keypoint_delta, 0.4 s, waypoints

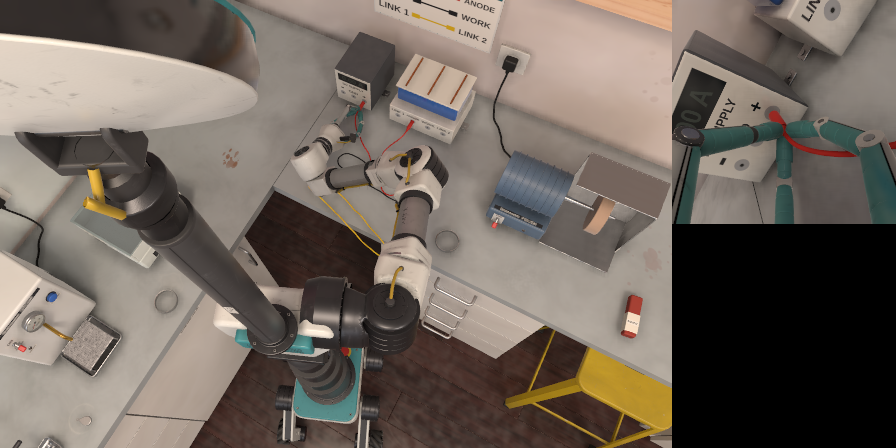R -45 1341 930, 46 38 80, -19 93 -33, 2, tips 0 -8 198, 7 5 200, -5 3 199. Base. Camera 2282, -8 92 38, 100 8 0

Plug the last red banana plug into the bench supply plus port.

R508498511504482507496521493t500518493i475484487m524486487 B500500500
